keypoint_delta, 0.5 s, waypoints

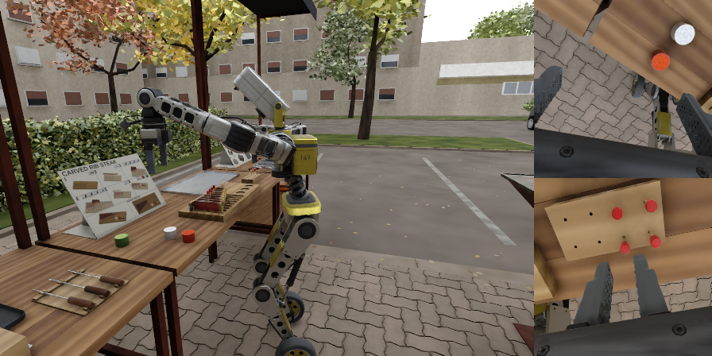R -85 375 1860, 0 100 -1, 30 0 96, 22. L -350 196 907, 0 100 0, -4 0 100, 110. Base. Camera 518, 0 26 97, 100 1 0

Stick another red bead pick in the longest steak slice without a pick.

R500560502500501502500500502 L500500500 B500500500
